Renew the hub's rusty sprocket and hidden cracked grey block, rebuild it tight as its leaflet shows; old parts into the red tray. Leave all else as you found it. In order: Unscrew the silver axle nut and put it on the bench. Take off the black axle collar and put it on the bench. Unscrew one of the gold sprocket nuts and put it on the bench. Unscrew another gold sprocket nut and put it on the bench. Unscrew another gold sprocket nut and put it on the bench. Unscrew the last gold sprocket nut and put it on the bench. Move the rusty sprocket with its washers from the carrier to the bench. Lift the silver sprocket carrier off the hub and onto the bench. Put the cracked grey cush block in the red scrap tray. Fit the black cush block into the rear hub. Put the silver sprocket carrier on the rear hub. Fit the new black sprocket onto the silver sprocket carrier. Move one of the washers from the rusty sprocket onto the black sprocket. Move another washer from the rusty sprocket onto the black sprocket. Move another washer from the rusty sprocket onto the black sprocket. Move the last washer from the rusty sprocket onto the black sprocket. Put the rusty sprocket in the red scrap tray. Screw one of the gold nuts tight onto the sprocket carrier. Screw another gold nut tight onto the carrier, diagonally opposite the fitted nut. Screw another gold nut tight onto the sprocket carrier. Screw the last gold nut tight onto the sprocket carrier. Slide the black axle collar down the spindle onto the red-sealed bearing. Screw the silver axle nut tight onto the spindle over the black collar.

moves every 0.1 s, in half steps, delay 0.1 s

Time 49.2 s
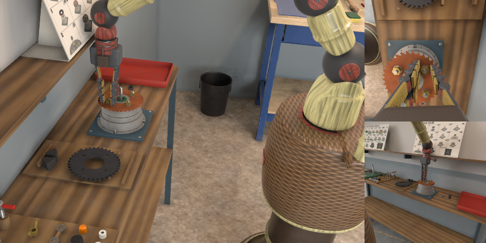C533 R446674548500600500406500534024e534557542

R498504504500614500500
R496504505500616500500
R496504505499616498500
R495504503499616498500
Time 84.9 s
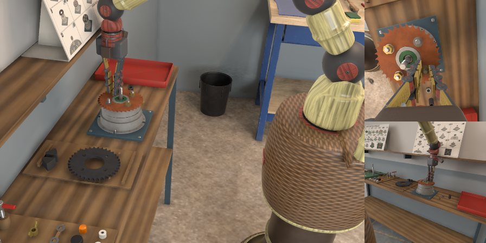C533 R448674564500600500401500514016e534558550

R497506502500440500500
R497506502499478498500
hold
hold
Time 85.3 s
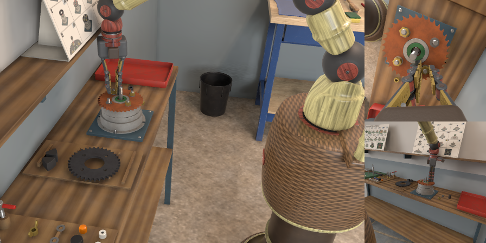C533 R448674564500600500403500477016e534558550

R497506502500502500510
R497506502500500500508
R497506502499500498500
R497506502499510498500
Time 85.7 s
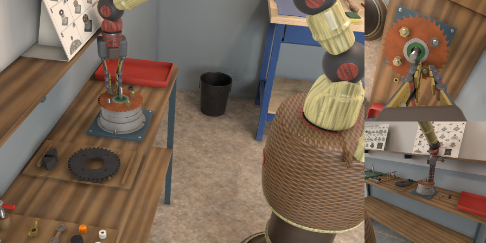C533 R448674564500600500403500477017e534558550

R495504503500550500500
R495502503500592500500
R495502503500610500500
R493502504500614500500
